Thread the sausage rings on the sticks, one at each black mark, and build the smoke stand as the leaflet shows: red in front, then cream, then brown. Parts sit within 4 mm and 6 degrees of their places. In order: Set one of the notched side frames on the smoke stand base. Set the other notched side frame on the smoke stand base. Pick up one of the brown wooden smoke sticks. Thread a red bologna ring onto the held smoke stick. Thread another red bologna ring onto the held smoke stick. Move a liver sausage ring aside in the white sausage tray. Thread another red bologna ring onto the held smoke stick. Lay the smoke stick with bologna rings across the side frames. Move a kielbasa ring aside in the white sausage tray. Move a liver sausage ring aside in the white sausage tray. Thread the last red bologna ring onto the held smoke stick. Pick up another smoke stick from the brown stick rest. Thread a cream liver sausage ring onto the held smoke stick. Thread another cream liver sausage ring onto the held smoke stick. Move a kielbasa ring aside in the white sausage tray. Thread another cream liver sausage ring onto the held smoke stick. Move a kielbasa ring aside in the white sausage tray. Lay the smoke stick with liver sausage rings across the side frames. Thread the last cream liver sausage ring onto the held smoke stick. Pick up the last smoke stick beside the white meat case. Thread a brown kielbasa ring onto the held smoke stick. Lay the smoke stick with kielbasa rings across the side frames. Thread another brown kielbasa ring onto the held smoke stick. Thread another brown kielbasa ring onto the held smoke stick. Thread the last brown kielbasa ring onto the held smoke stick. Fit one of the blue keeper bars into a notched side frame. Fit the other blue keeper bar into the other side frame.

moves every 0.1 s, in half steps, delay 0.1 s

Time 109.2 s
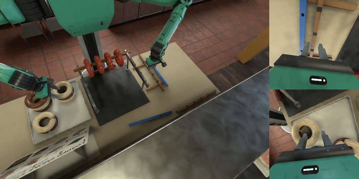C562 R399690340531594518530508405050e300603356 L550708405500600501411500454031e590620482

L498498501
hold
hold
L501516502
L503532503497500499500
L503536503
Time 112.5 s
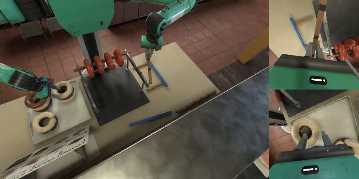C562 R399690339530594518530508405050e300602356 L532649384501600500400501503013e591604458

L427460421498560501500
L427466421498560501500
L427474423500558500500
L430478424500558500500
L431482426498560501500e442490408
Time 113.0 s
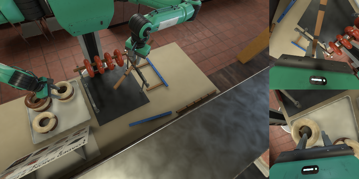C562 R399690340530594518530508405050e300602356 L512640362501600501418500557013e580600426

L430486424497560499500e438488412
L430488424497560499500e433490416
L429490422498560501500e428492421
L429492422498558501500
L434494427498552501500
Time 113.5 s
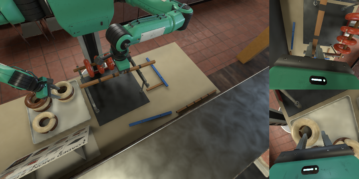C562 R399690339531594518530508405050e300603356 L490637338500600501467499594013e559597398

L442496436496546502500
L459498453496534500500
L476498471497522499500
L490498487
hold
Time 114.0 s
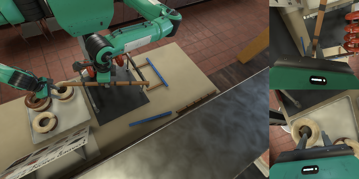C562 R399690339531594518530508405050e300603356 L480636326500600500495500600013e547596389

hold
hold
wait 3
L502498505
hold
hold
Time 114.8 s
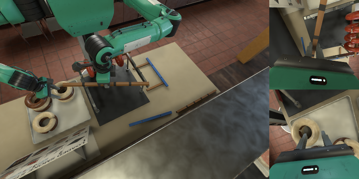C562 R399690339531594518530508405050e300603356 L480636326500600500494500600013e547596389

hold
R501508502500506500500
R503518501500512500500
R505526502498514501500
R508532503498512501500e511514486 Le499502498
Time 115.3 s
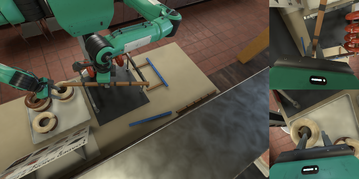C562 R399693339531593517526508404050e300603356 L480636326500600500494500600013e547596389

R510534507e516516482
R510530507e514512483
R508514503
R502504504
hold
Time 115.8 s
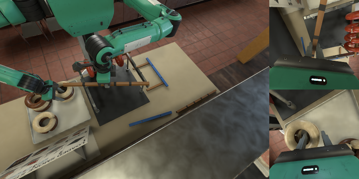C562 R401701340532594514521508403050e303606352 L480636326500600500494500600013e547597389

R500498504500500500460
R502498504500500500460
R501498502500500500464
hold
hold
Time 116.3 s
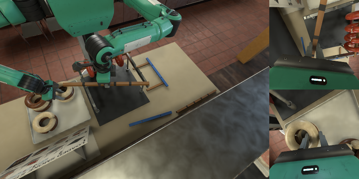C562 R401701340532594515521508403033e303606352 L480636326500600500494500600013e547597389

hold
hold
R502476504
R503452501
R505424498501502493500
R510400493506502484500
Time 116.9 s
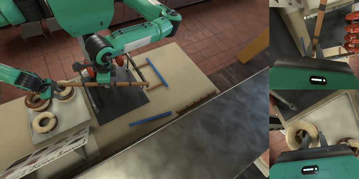C562 R402692339534593514521507402032e300605356 L480636326500600500494500600013e547597389

R517382488508504474500
R522374481510506465500
R526372475511508457500
R528374474512508455500
R533382472514508449500
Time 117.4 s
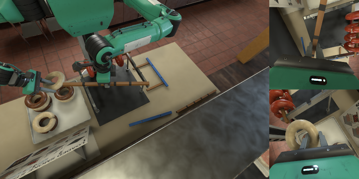C562 R408659333563575520518511402032e292604368 L480636326500600500494500600013e547597389

R536396468516510444500
R537420465517512442500
R537444465516514440500
R535464466516514440500
R533478467516514440500
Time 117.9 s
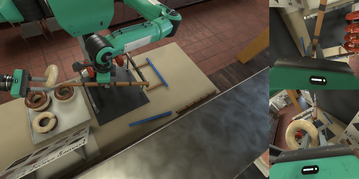C562 R417640325592533520515517403032e291604369 L480636326500600500494500600013e547597389

R532490468517514442500
R530498469516516444500
R527504472516514449500
R523508474514512454500
R518508481510510465500
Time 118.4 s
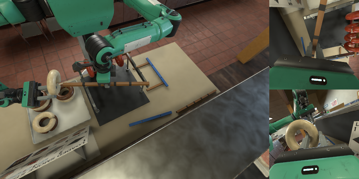C562 R424639316598481509514525404032e298606358 L480636326500600500494500600013e547597389

R512506488506508475500
R507500497503504488500
hold
hold
hold
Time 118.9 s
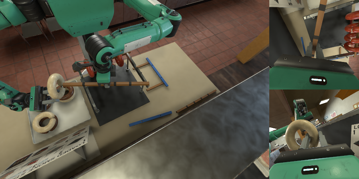C562 R427640313594466503513527405032e304610351 L480636326500600500494500600013e547597389

R518498505502502499500
R536498508e523502474
R558498511
R575496510
R583498508
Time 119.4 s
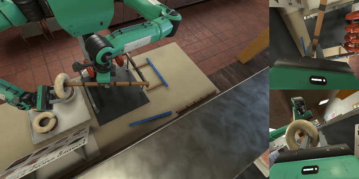C562 R436640314594465502512527405032e309611346 L480636326500600500494500600013e547597389

R585498507
R581498509
R572498509e555518462
R553502506e546514470
R539504504e537514479
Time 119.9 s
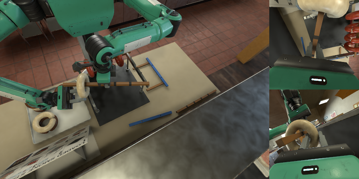C562 R457641316594465502512527405032e323617335 L480636326500600500494500600013e547597389

R528508505e530514484
R522508505e525510487
R513506505
hold
hold
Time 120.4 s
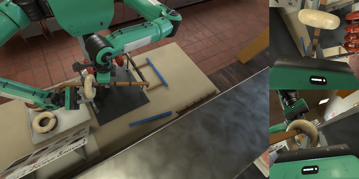C562 R463643316594465502512527405032e329619331 L480636326500600500494500600013e547597389

hold
R502498504500500500522
hold
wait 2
R490500502
R472504502
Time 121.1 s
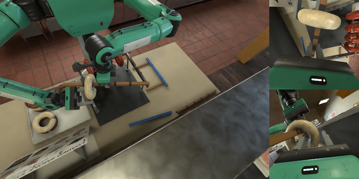C562 R463643316594465502512528405054e329619332 L480637326501600500494500600013e547596389

R453508502501500502496
R437512498502500504500
R428518487507496510500
R419526471516492521500e452460531
R409528460522488529500e453450532 L502496504499494503500
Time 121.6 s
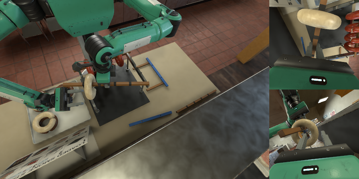C562 R447647313596471502512533406050e316613339 L480637326501600500494500600013e547596389

R402530455525486535500 L502496504499480503500
R400536454524486538500 L501496502501460502500e497494499
R398538454525488539500 L499498503501442502500
R399542458525490546500e474484530 L499496503501428502500
R402548464524492553500e480490523 L502496504501418502500
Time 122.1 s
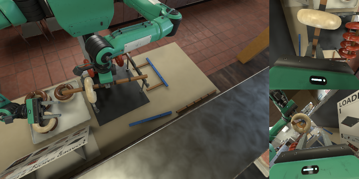C562 R419658300599504511507557418050e305605349 L480637326500600500460500591013e547595389

R406550468521494556500e487490515 L502496504498414501500
R415550473518498558500e493490508 L502498504498412501500
R423552480514500560500e496494502 L500496504499412503500
R428552487512500560500e500494496 L502496504499412503500
R434550491510500561500e508492490 L501496502499410503500
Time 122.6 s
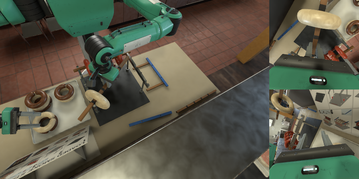C562 R397671292586547517479566428050e302603353 L480637326501600500408501540013e547595389

R438548493508500560500 L499496503501410502500
R438548495508502560500 L500498504500412500500
R438548495508502560500e522494472 L502498504498412501500
R445552499508500556500 L501496502498412501500
R458558504507500549500 L499496503498412501500e497492499
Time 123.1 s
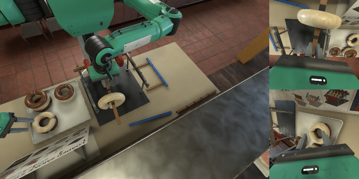C562 R377686289544587522441547434050e306601349 L480637326500600501414500450013e547594389

R476556509503500536500 L499496503499412498500
R492546510502500519500e520512477 L502496504499410498500
R500528509e513518485 L502496504499416498500
R503510507499498503500e507510492 L501496502497426499500
L499496503499442498500
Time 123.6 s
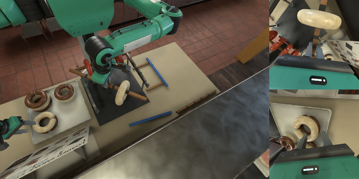C562 R372698290525594525432535436050e310602344 L480637326500600501471501404013e546593389

R502496504500500500500 L502496504499460498500
L502496504499476498500e494494496
hold
hold
hold
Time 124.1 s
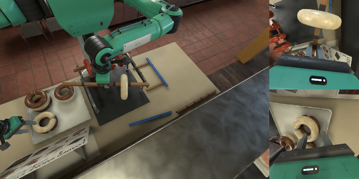C562 R372699290524594525432535435050e310602344 L479637326501600501505501400013e546592389

R507510506498500501500
R510524507
R510532508
R509530509498502501500
R508526512
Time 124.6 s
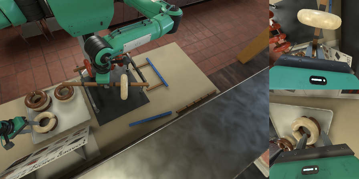C562 R374704291524594524432534435050e312603343 L479637326501600501505501400013e546592389

R507522510
R505512506
hold
hold
R501496502500500500460
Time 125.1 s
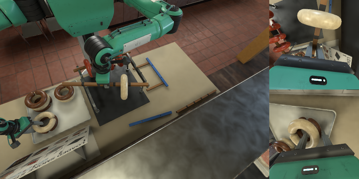C562 R375709292524594524431533435050e313605342 L479637326501600501505501400013e546592389

R501496502500500500460
R501498502500500500462
hold
hold
hold
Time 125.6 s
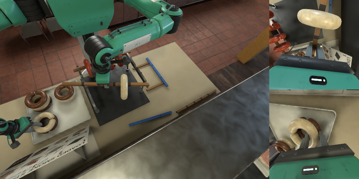C562 R375709292524594524432534435034e313605341 L479637326501600501505501400013e546592389

hold
R502478504
R504458505497498499500
R515432509497496488500
R528416513495494476500
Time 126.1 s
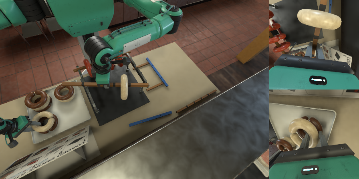C562 R376703293525594523433534434033e311604343 L479637326501600501505501400013e546592389

R546416519491490462500
R562424525486486451500
R567428526487484447500
R565428527486482445500
R565428527486484445500
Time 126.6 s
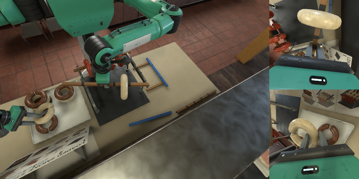C562 R392681299561576519462550422033e301604355 L479637326501600501505501400013e546592389

R563428528486484445500
R563426528486484445500
R563426528486484445500
R562426529486484445500
R560426530488484444500
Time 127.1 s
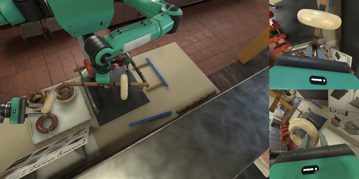C562 R407664305587544523497550413033e299605357 L479637326501600501505501400013e546592389

R558426531488484446500
R556428531487484447500
R551434529486486451500e525510469
R542444525490488458500e527506468
R529456520493492470500
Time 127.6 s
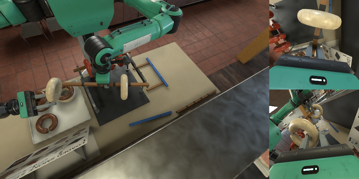C562 R422645312594502533531533411033e303608352 L479637326501600501505501400013e546592389

R517472514495494480500
R509484509498496490500
hold
R502496504
hold
R504498505
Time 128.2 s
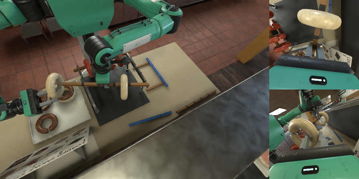C562 R425641314593491537538526411033e306608348 L479637326501600501505501400013e546592389

R519500507
R536502508502500499500
R559500508
R576500507
R587498507
